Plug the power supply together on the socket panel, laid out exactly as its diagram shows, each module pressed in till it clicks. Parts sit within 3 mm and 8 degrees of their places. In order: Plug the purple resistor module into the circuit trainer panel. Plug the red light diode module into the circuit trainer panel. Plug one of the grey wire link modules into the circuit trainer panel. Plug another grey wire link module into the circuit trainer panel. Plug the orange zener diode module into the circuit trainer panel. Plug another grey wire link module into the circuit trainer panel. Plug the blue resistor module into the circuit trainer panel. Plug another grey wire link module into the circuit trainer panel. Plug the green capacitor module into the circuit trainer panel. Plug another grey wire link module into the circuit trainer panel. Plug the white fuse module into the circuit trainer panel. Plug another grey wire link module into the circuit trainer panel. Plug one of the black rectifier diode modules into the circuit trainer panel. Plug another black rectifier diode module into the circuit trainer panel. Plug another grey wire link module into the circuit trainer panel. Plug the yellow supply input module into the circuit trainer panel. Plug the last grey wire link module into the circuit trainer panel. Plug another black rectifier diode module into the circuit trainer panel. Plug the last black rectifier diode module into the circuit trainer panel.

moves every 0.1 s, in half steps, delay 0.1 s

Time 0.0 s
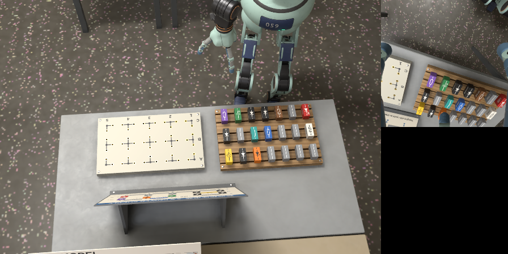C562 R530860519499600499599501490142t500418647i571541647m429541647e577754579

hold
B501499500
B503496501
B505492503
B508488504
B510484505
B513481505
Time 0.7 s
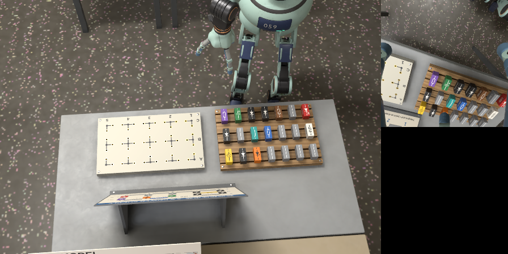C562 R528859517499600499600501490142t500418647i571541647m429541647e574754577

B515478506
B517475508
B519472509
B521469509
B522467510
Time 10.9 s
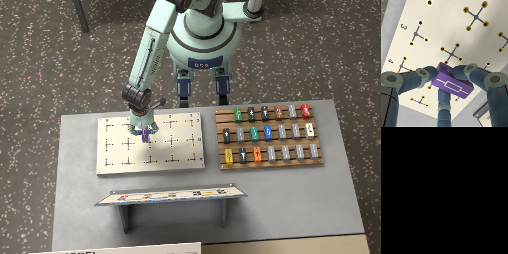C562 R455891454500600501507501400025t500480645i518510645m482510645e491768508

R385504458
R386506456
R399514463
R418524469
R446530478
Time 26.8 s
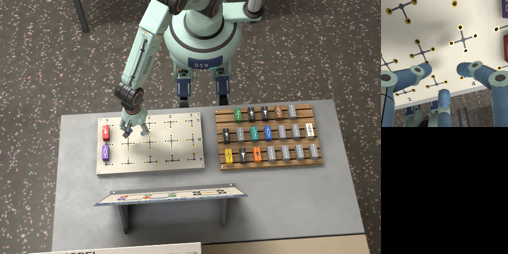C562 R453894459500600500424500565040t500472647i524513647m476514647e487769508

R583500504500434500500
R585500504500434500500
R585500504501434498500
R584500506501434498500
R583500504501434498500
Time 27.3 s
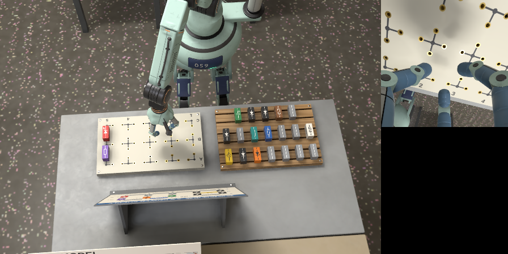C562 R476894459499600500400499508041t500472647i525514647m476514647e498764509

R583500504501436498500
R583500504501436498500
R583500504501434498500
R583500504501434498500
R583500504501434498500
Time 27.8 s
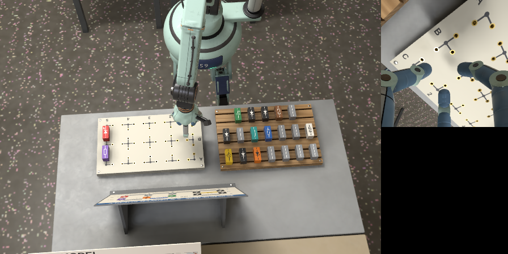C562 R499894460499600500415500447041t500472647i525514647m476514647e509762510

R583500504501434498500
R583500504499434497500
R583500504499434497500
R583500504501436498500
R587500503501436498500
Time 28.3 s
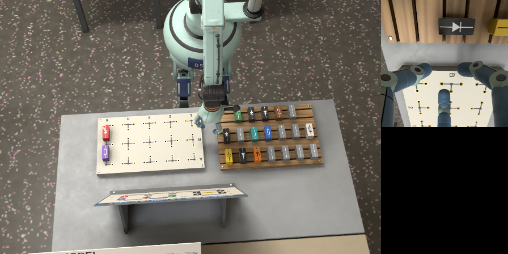C562 R525894461500600500469500405041t500472647i525514647m476514647e520761511

R587502503500438500500
R587508503500450500500
R581516503501470498500
R562522503501486498500
R541524503
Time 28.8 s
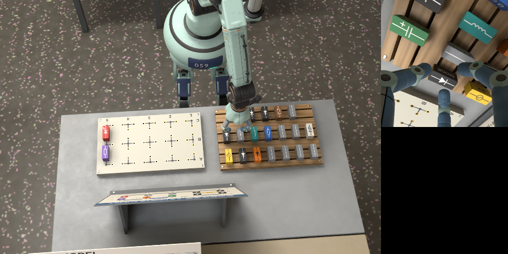C562 R546897462499600500506500400041t500472647i525514647m476514647e529763510

R519520500
R508518501
R502510501
hold
hold
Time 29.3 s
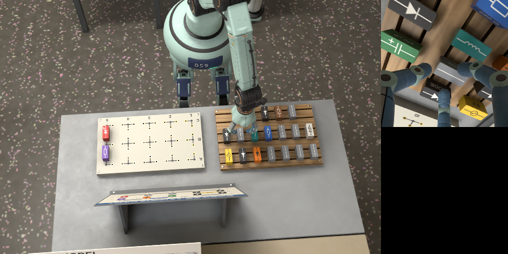C562 R550901462500600500507500400041t500472647i525514647m476514647e533766507

R498510499
R499520497
R501526498
R500526500t500506500i495497500m505497500
R500522500t500502500i498499500m502499500
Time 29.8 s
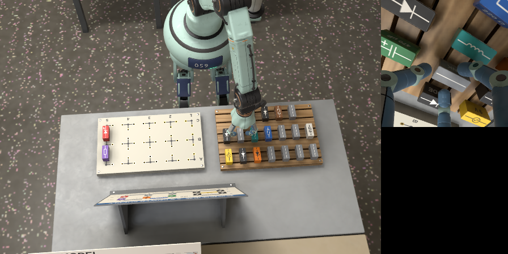C562 R550906462500600500507500400039t500473647i524514647m476513647e534769504

R500516500t500505499i493497498m507497498
R500508500t500505500i495498500m505498500
hold
Rt500501501i500500501m499501501
R500498500t500501499i497498498m503498498
R500484500t500504497i492496496m508496496
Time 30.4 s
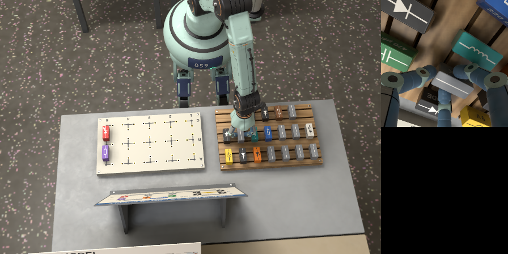C562 R550908462500600500507500400028t500479647i519511647m481511647e534770502

R498466499t500507496i489494494m511494494
R487446496500498500500i491495495m510495495
R467434491500494500500
R434440483500480500500i491496496
R404458473500466500500m509496496
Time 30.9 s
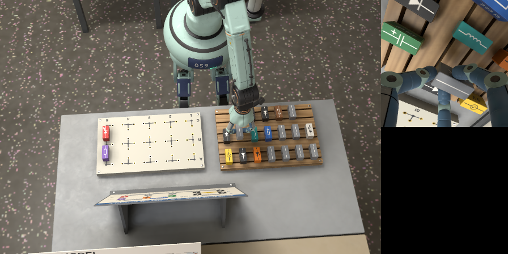C562 R544896460500600500511500401025t500480645i518510645m482510645e528762510

R387478467500458500500
R382492468500452500500
R378500467502448501500
R381502465499450502500
R376502466499450502500
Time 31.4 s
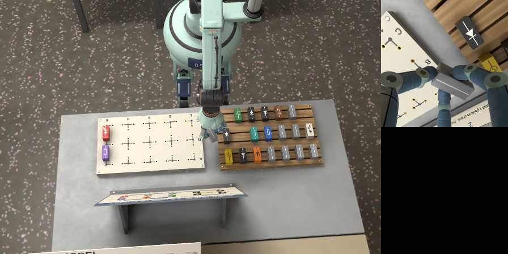C562 R516891453501600500547500412025t500480645i518510645m482510645e516762509

R376502466499448502500
R376500466500448500500
R376502466500448500500
R376502466499448502500
R379502465497448501500
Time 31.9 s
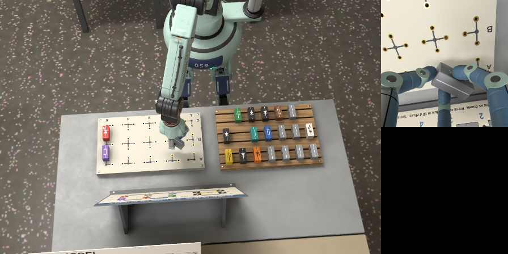C562 R482891444501600501583499444025t500480645i518510645m482510645e501768503

R379500465497448501500
R380500467499450502500
R378502467499450502500
R383506466497454501500
R396514470497466501500
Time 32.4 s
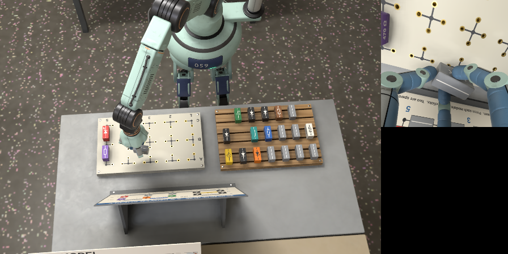C562 R445891435501600501600499493025t500480645i518510645m482510645e481784497

R413524476499480502500i490497496
R440530483499490502500
R466532489
R487528496
R496522499
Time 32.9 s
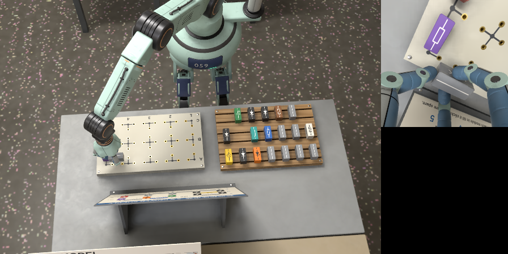C562 R428897430500600501600499507025t500480645i518510645m482510645e473796493

hold
hold
R500500500
hold
R500502500t500507497i488495495m513495494
R500510500500498500500t500514494i480490489m521490489
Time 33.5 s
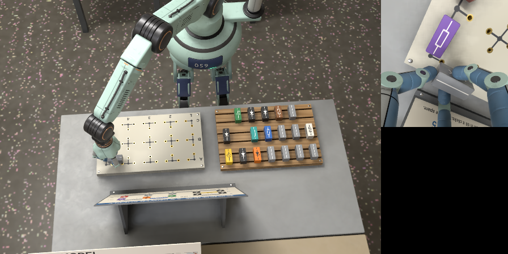C562 R427900430500600500600500507025t500480645i518511645m482510645e472797493

R499520497t500517492i476488486m525488485
R499522497500498500500
R500518500i476488485
R500514500
R500516500
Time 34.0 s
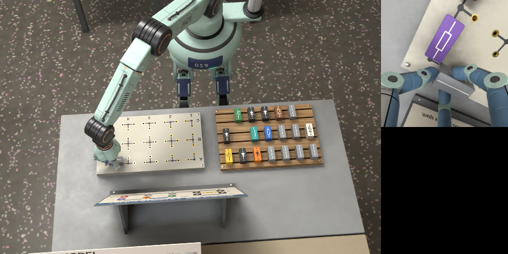C562 R427905430500600500600500508023t500482645i517510645m483510645e472800492

R502520501
R504526501
R506530500
R508534501
R508528501t500518491i478488487m523488486
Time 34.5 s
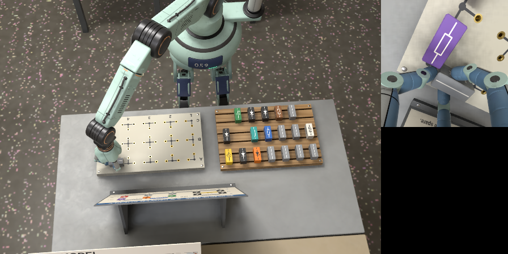C562 R428909430499600500600501508022t500481645i517509644m483509644e471802491

hold
hold
R502516501
R498508499t500513494i483491491m517491491
R498504499t500504498i494497497m506497497
Rt500499500i501500500m499500500
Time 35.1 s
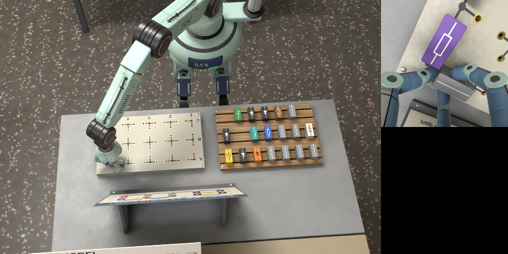C562 R427908430500600500600500508022t500482644i517509644m483508644e471802491

R500504500t500496500i502501500m498501500
R500500500t500496500i503501500m497502500
R500486500
R504468499i501501500m499501500
R518450502t500497501i501501501m498502501
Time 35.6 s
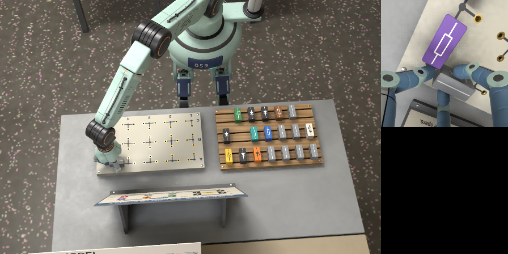C562 R427908430500600500600500509030t500477644i521511644m480510644e471802491

R539440504500504500500t500496501i502502501m497503501
R572448506500514500500t500496502i503503502m497503502
R601468508500524500500t500497501m497502501
R616484511500534500500t500498501i502502501
R622494512503540499500
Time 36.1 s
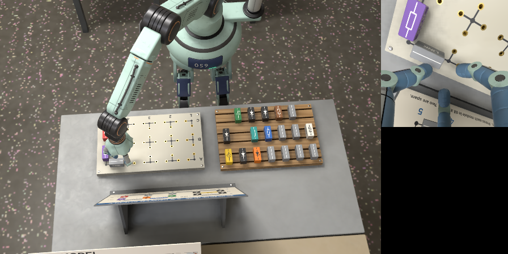C562 R442895431499600499600501499038t500473646i523513646m477513646e481787494

R622500512503542499500m499501500
R623500511501542498500
R623500511501542498500
R621500510501542498500
R622500512502544501500
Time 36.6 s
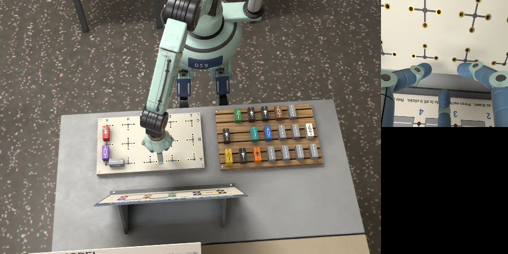C562 R479895434500600500590500457041t500472646i524514646m475514646e501775497

R622500512502544501500
R621500510501542498500
R621500510501542498500
R618500511501542498500
R623500511500542500500
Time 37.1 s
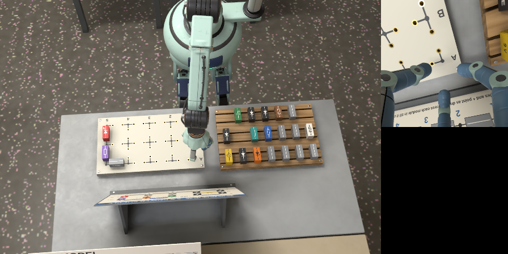C562 R513894436499600500566501425041t500472646i524514646m475514646e517771499

R623500511500544500500
R620500512501544498500
R620500512501542498500
R623500511501542498500
R619500509498540499500
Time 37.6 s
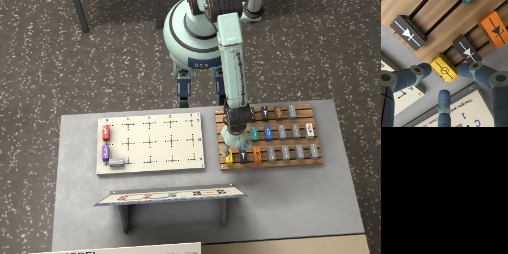C562 R543894439499600500535501406041t500472646i524514646m475514646e529772500

R615504510500536500500
R602510510501524498500
R586516507499514497500
R559522505
R539524502
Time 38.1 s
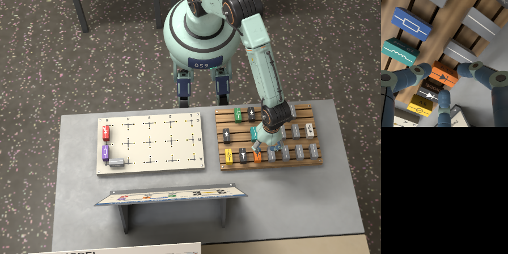C562 R574897441499600500507500400041t500472646i524514646m475514646e545778499

R521520500
R508518501
hold
R500502500
hold
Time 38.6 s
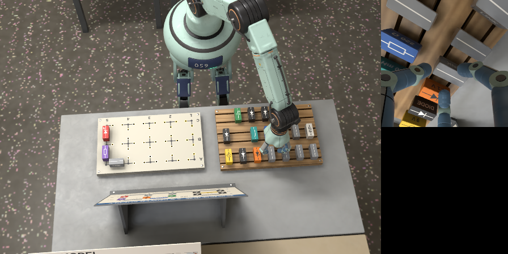C562 R578901441500600500507500400041t500472646i524514646m475514646e547780498

hold
R498508499500502500500
R498518499
R500524500500502500500
R500526500t500506500i495497500m504498500
R500524500t500511500i491495500m509495500
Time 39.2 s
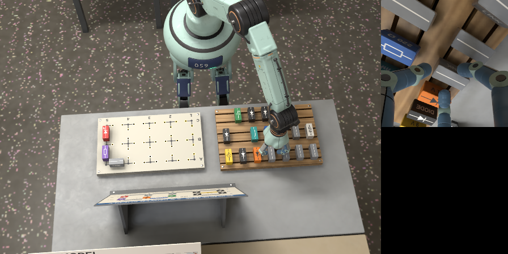C562 R578905441500600500506500400041t500472646i524514646m475514646e547783496

R500516500m509495500
R500508500t500503499i495497498m504498499
Rt500505497i493496496m507496496
Rt500507496i490494495m510495495
R500500500t500506497i493496496m508496496
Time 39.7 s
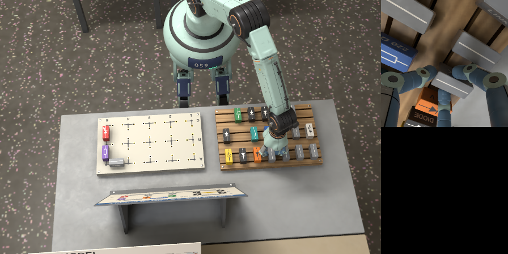C562 R578908441500600500506500400026t500480646i518510646m481511646e548784495

R500484500t500504498i495497498m506498498
R498466499
R484444503502498501500m505497498
R464430507502496501500
R431438513500486500500
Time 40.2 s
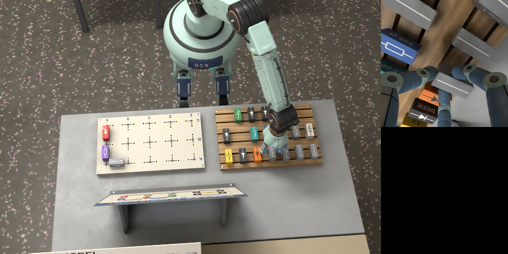C562 R576899442500600500507500400025t500480646i518510646m481511646e544777500

R400458518500476500500t500505498i493497497m507496497
R381478522500466500500m506496497
R377494523502460501500i492497497m507496497
R374500524502458501500t500506498i491496496m508495496
R374500524500458500500i491495496m509495496
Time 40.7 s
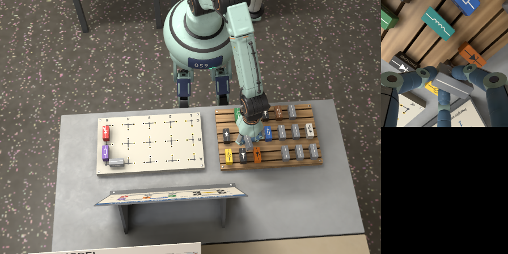C562 R547891448501600500535500406025t500480646i517510646m481510646e528766506

R374500524499458502500
R372500524501458503500
R377500523502460501500
R375502522500458500500
R375500522499458502500
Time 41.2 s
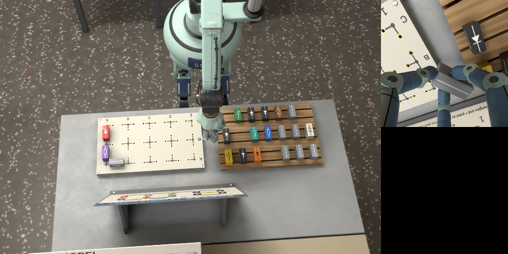C562 R516891454501600500565499424024t500480646i517510646m481510646e516762510

R372500524499458502500
R372500524499458502500
R375502522501458503500
R375502522501458503500
R373500522499458502500
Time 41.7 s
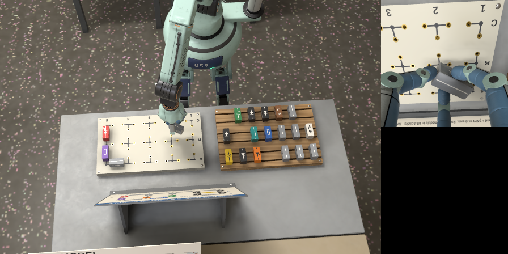C562 R478891461501600500591499459024t500480646i517510646m481510646e499762512

R375500522499458502500
R373502522499458502500
R376502520499460502500
R379504522499464502500
R393514520501474503500
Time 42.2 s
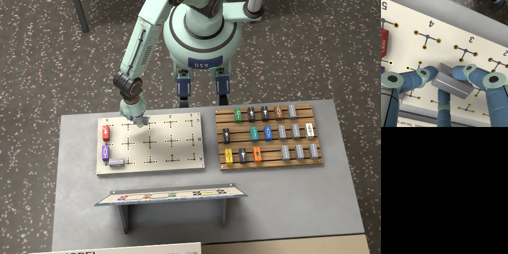C562 R444891468501600499600499497024t500480646i517510646m481510646e482767513

R406524516501484503500
R436532511
R463534505
R484528503t500505498i493496497m507496497
R496520501t500504499i495497498m506497498
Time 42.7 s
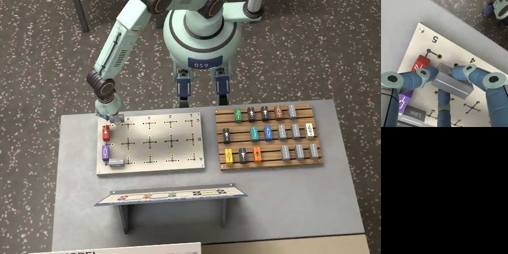C562 R425898472500600500600500507024t500480646i517510646m481510646e472775511

R500512500500500500500
hold
Rt500504498
hold
R500500500t500505497i493496496m508496496
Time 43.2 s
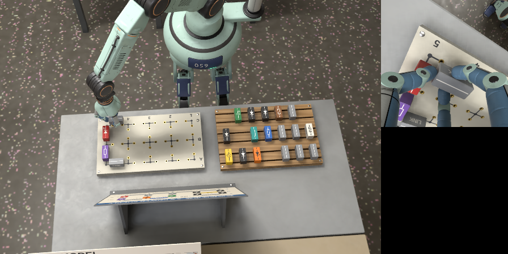C562 R425901472500600500600500507025t500480646i517510646m481510646e471775510

R498508499t500510495i487493493m514492493
R496514501t500513494i484491491m517491491
R497516501m517491491
R500516500
R502516501
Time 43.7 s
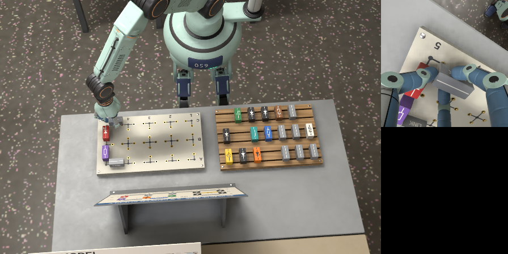C562 R424903472500600500600500507023t500481645i517509645m482510645e470777510

R500516500t500511495
R502520501
R504526501t500512494i483491491m518490490
R506528500t500515493i481490489m520489488
R508532501t500517492i478489488m522489487
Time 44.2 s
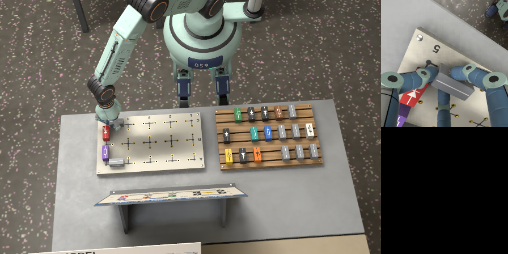C562 R424907472500600500600500507022t500481645i517508645m482509645e469779508

R508526501t500519491m523490487
Ri477490487m522490488
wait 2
R502512501
R500506500t500513494i482492491m517493492
R500506500t500504499i494497498m506497498
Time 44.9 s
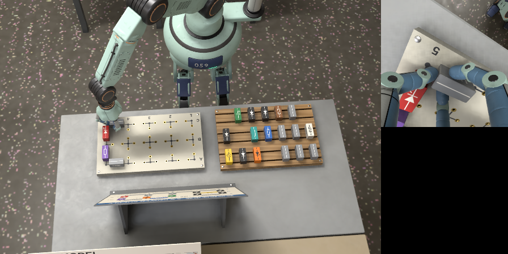C562 R425909472500600500600501507020t500482644i517506644m483507643e469780508

R500504500t500498500i501500500m499500500
Rt500496500i502501500m498501500
R500500500t500496500i503502500m497502500
R500484500
R504466499
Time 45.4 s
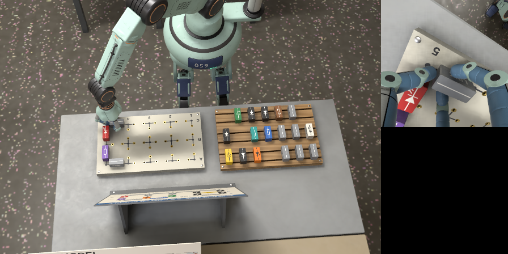C562 R424909472500600500600500507026t500479645i519507644m480508644e468780508

R520448496t500497501i502502501m499502501
R541440490500504500500t500496501i503504501m498503502
R575450484500516500500t500496501m498504502
R604468479500530500500t500497501i502504502
R617484475500538500500i502502501m498502501
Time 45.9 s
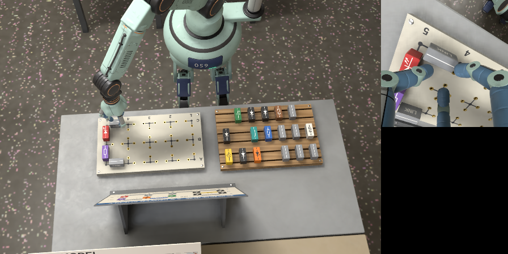C562 R434896470500600500600500501035t500474646i523511645m478511646e478771511

R622496475501542498500i501502501
R623500473501546498500
R624500473501546498500
R622500475501546498500m500501500
R624500475501546498500
